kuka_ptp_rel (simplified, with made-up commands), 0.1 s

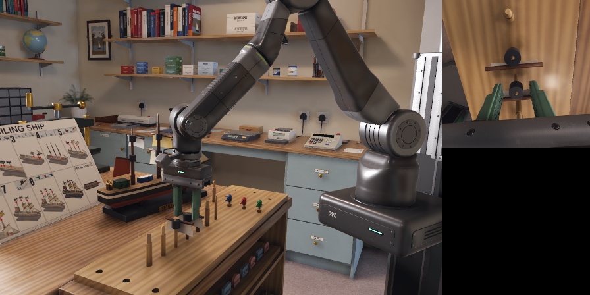R joints 17 50 86 0 44 -47, 534 -211 87, 0 0 -100, 50 -86 0, 38. Torso joints 488. Base. Camera 928 543 403, -54 -82 -18, -84 54 3

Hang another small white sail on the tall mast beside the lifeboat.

PTP_REL {A1 0.00, A2 0.09, A3 0.06, A4 0.00, A5 -0.15, A6 0.00}
